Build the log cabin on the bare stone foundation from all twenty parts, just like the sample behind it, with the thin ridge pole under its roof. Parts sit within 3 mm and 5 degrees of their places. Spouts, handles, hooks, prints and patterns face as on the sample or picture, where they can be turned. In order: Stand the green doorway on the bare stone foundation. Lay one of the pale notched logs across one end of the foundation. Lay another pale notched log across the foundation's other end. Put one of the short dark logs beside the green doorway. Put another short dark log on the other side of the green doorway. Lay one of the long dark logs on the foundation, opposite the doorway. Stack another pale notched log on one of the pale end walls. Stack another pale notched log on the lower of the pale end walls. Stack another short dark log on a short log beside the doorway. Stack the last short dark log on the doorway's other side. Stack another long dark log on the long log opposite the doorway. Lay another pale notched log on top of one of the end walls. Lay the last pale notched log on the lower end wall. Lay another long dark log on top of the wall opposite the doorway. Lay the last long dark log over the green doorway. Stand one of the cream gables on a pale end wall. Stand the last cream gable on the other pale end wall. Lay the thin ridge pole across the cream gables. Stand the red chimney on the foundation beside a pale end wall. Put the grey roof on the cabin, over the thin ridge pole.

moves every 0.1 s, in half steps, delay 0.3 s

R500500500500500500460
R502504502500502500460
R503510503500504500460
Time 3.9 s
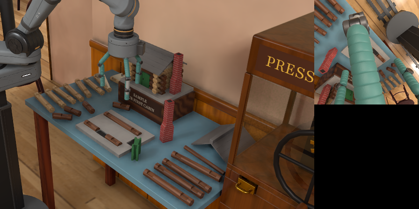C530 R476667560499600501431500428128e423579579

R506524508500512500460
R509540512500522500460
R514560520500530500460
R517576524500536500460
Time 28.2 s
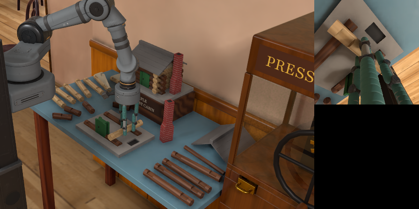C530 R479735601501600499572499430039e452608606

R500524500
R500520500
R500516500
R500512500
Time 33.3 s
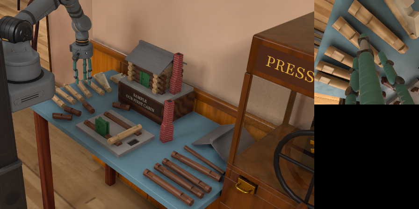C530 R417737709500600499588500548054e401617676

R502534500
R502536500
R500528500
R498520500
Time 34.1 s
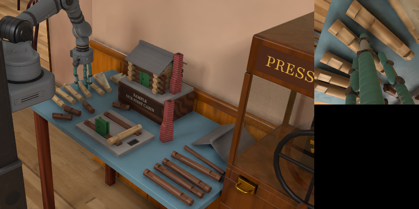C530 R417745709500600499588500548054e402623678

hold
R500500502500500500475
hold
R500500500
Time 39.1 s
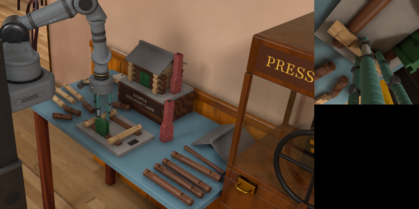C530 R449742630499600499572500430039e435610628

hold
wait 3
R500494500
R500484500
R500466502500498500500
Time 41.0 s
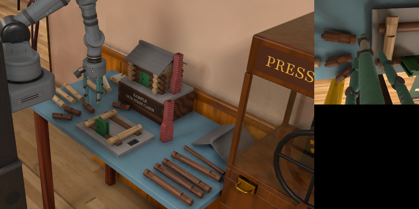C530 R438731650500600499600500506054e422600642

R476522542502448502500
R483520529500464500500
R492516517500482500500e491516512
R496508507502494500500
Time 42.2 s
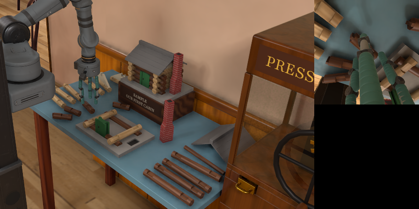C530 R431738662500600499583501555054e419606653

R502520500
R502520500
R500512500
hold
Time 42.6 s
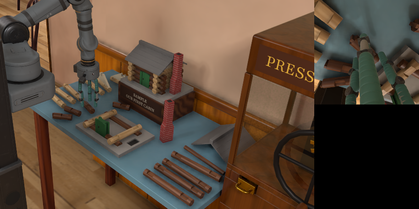C530 R431743662500600499583500555054e420611654

hold
R500500500500502500475
hold
R500500500500500500500
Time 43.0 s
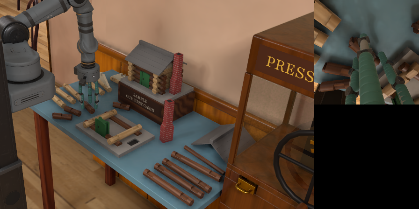C530 R431744662500600499583500555054e420612654

hold
hold
hold
hold
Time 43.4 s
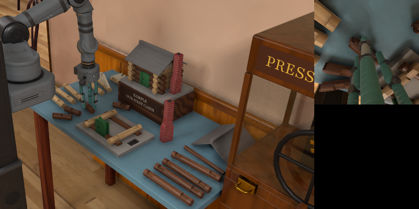C530 R431744662500600499584500555040e420612654

hold
hold
R500494500
R500486498500502500500
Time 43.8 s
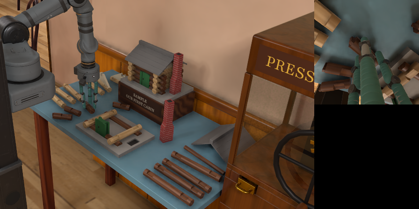C530 R431744662500600499584500555039e420612654

R501474494500510500500
R503468488500520500500
R502470480500536500500
R502474474500550502500
R505476468500558500500
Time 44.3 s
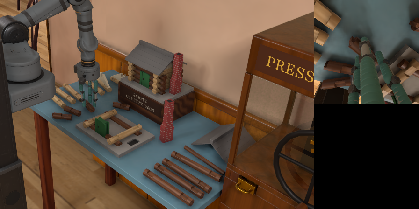C530 R431740661501600499586500551039e419608652

R507476467500562500500
R506478466500564500500
R506478466500564500500
R506480466500562500500
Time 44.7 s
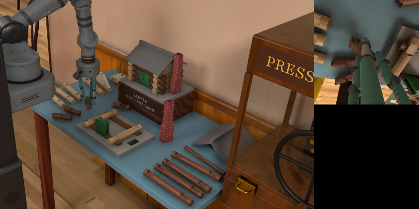C530 R432735656500600499598500521039e418604648

R507480467500562500500
R506480466500564500500
R506482466500564502500
R506482466500564500500
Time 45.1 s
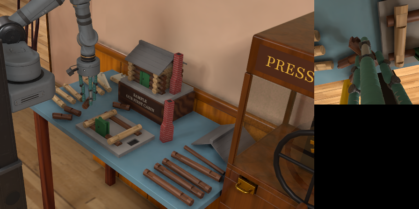C530 R433730648500600500595500468039e418599639

R506484464500564500500
R506484464500564500500
R506484466500564500500
R506484466500564500500
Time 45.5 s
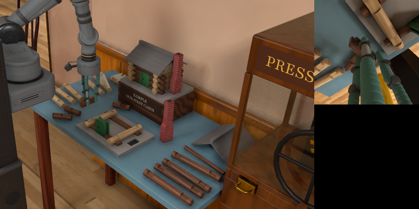C530 R435726642500600499573500431039e418596635

R506484464500564500500e496490472
R506486464500564502500e496490472
R506486466498564502500e497492479
R507486467498564500500
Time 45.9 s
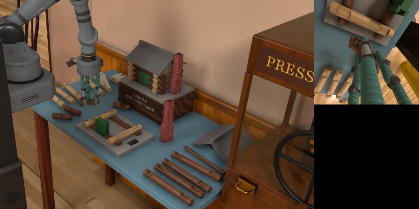C530 R436723635500600500533500405039e417593629

R506490466498562500500
R506492466500564500500
R506494466500564500500
R505504468500558500500
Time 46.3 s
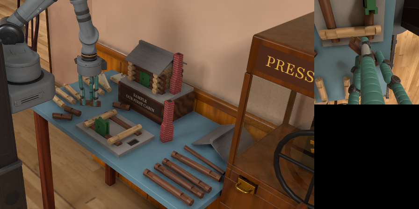C530 R437719627499600499485499401039e417590623

R504514472498548500500
R504520484498530500500
R501520494500514500500
R500512498500506500500
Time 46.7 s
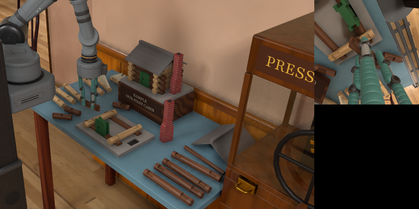C530 R438719620499600500442499419039e418589618

hold
R500500500
hold
hold
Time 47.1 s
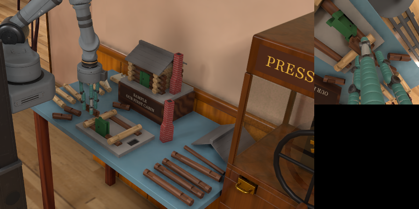C530 R439722618499600499430498429039e421592617

R500502502
R500510502502498502500
R500530502
R502550500e529542498
R502552500e521546499
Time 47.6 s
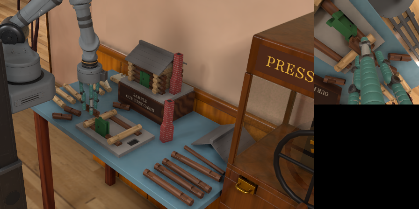C530 R439723618498600499430498428039e422593617

R500542500e520538502
R498532500e515528499
R500522500
R500510500
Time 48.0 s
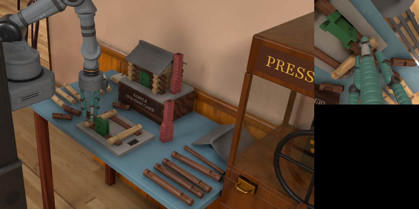C530 R439733618497600500431498428039e427600617

R500504500
hold
hold
R500500500
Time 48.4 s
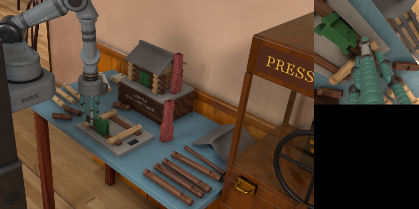C530 R439737618498600500431498428039e429604618

R500498500
hold
hold
hold
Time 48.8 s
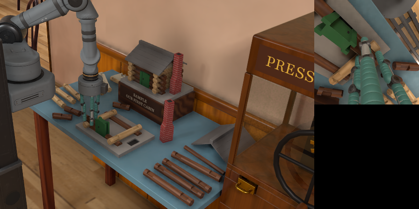C530 R439737618498600500431498428039e429604618

R500500500500500500515
hold
hold
hold
hold
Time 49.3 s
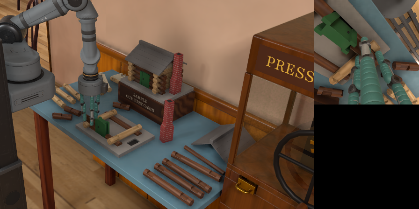C530 R439736618498600500431498428044e429604618

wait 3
R500494500500500500493
R500482500
R500462500
R495448505
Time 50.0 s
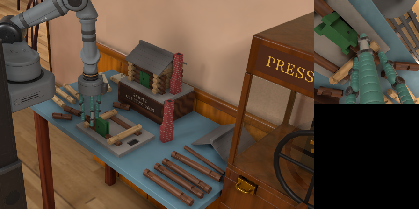C530 R439736618498600500431498428054e429604618

R483446519500496500500
R467454538500492500500
R447480560500488500500
R433508577502484500500
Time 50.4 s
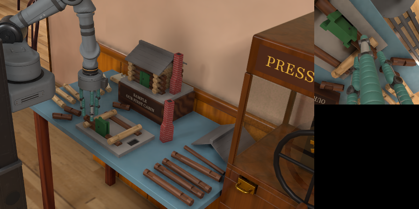C530 R438727619498600500431498428047e422595618

R430530585502482500500
R430540583500484500500e462534569
R436546576500484500500
R444546567502486500500
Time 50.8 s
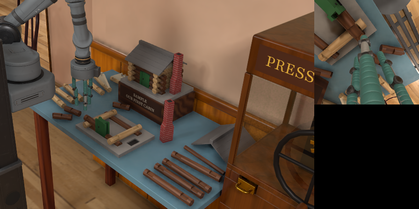C530 R426725632498600500439499421047e414594630

R461538546502492500500
R480526526502496498500
R495512511
R501504504500498500500
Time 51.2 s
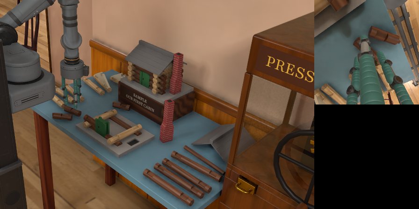C530 R413735647498600499447498415047e406603642

hold
hold
R502508498
R503516495
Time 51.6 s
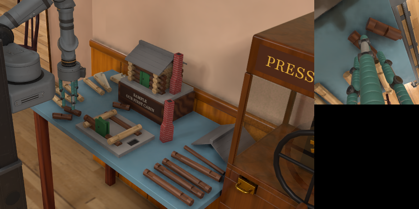C530 R411737649499600499449499414047e406605644

R503520497502500502500
R502518500
R498518500
R500520500
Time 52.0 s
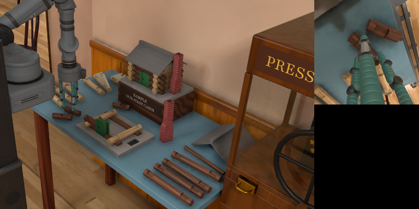C530 R412740649499600499449499414047e405608642

hold
R500504500
hold
hold
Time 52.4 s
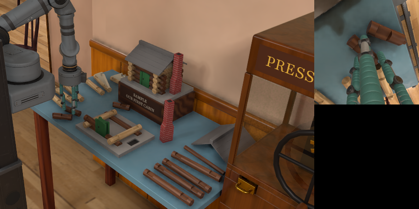C530 R412743649498600500449499414047e405611642

R502500500500500500482
hold
R500500500
hold
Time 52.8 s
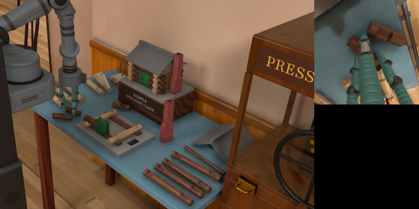C530 R412744649498600500449499414047e405612642

hold
hold
R500498500
R500492500
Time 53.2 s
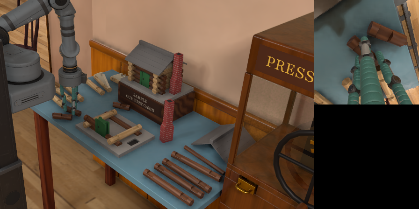C530 R412744649498600500449499414040e405612642

R500484500
R507468497
R518454494498502500500
R544448487498504500500
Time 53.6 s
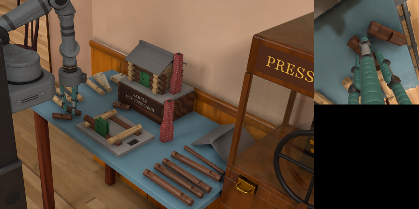C530 R412743649498600500449499414039e405611642

R570448479500506500500
R586448464500508502500
R591450453500508500500
R592454447498508500500
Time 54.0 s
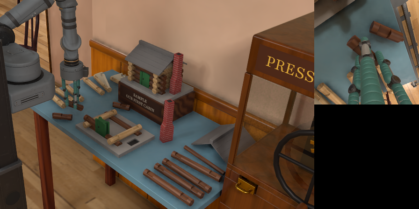C530 R419733647499600500447499415039e410600639

R589458440498510500500
R583462431498510500500
R577468421498510498500
R569476413498510500500
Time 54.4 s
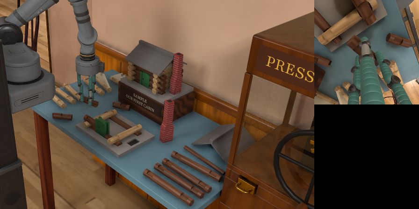C530 R438722637498600500442499418039e419593629

R562486407500510500500e532502442
R552496399500510500500
R542506395498510498500
R532518403498508498500
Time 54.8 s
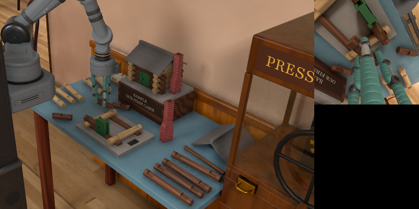C530 R452716623498600500437499422039e425591620

R522526419498506500500
R512526447498504500500
R506522475
R502512492498502500500
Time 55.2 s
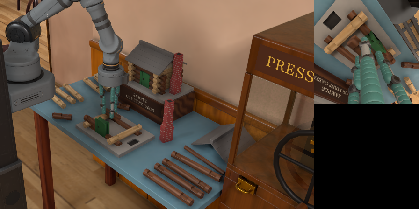C530 R462718601498600501432500427039e432593607

hold
hold
R502504502
R503510503502498500500
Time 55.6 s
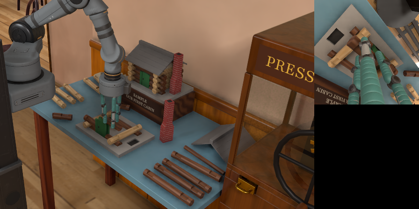C530 R464722594498600500430499429039e437597602

R503530503
R502550500
R500554500
R500544500
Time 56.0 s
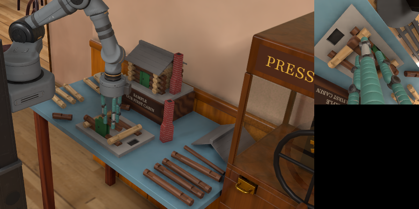C530 R464724594498600501431499428039e439599601

R500532502
R500522500
R500512500
hold
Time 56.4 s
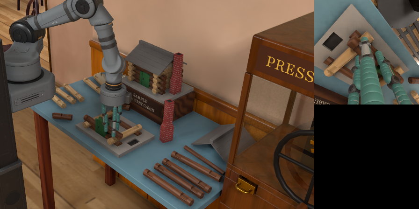C530 R464734594498600501431499428039e443607600

hold
R498500500500500500515
hold
R500500500
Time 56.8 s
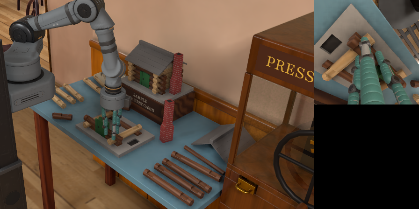C530 R464737594498600501431499428039e444608600

hold
hold
hold
hold
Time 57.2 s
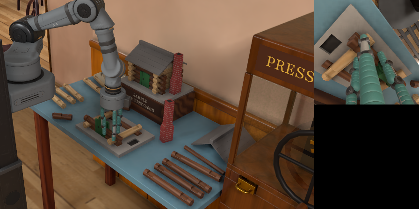C530 R464737594498600501431499428054e444608600

hold
R500494500
R500484500
R500464500
R504446499
R520440492
R541444483
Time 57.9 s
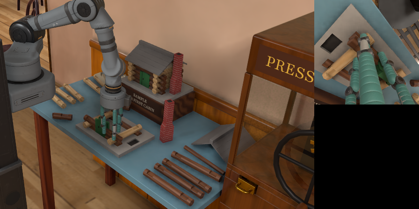C530 R464735594498600501431499428054e443607600

R571462469
R593482460500498500500e543518483
R604496456500496500500
R606500456500496500500
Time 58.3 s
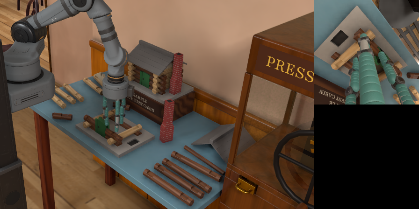C530 R470722592499600501431499428054e442598600

R606504456
R609508455500498498500
R607512454500496498500
R606516456
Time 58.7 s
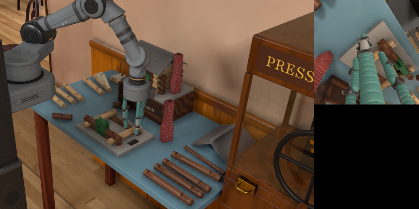C530 R490721584498600501432499426054e453604596

R604522458
R604528458499496496500
R604534458
R601538459
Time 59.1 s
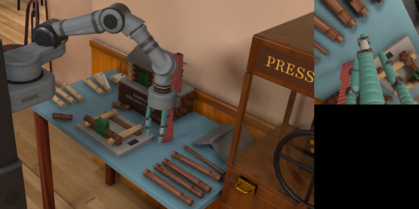C530 R516724573497600501434498425054e474618587

R595540462501498496500
R584540466
R559532476501498496500
R534524487e514556476
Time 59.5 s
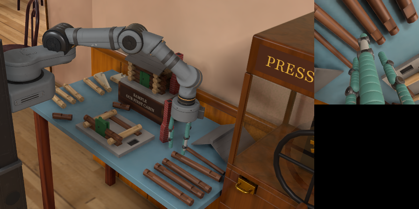C530 R537731564497600500435498424054e489634577

R516512500
hold
hold
hold
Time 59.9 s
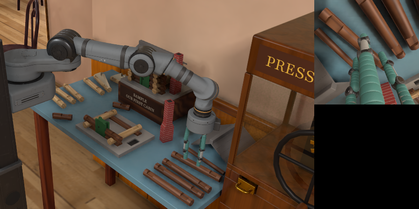C530 R547737559497600500436499423054e494645571

R500500498
hold
R502506502
R502518502500498500500
